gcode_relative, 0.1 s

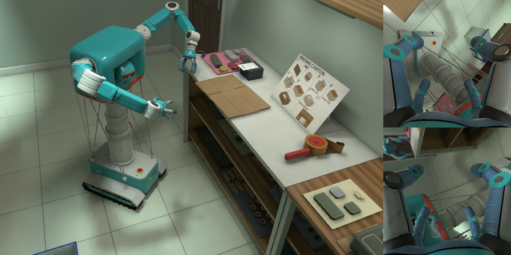R 439 -147 111, -15 85 -50, -63 -47 -62, 86, tips 0 -50 123, 49 0 123, 0 49 123, -49 0 123. L 360 297 96, 11 -57 -82, 80 -44 41, 86, tips 0 50 123, 50 0 123, 0 -50 123, -50 0 123. Base. Camera 1164 -1408 1112, -32 72 -61, 91 42 2

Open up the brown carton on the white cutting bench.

T1 G91 G1 X0.4 Y0.0 Z0.2 A0.0 B0.0 C0.0 S85.3
T2 G91 G1 X0.0 Y0.0 Z0.0 A0.0 B0.0 C0.0 S86.4
M100 (base) 25.0 0.0 0.0
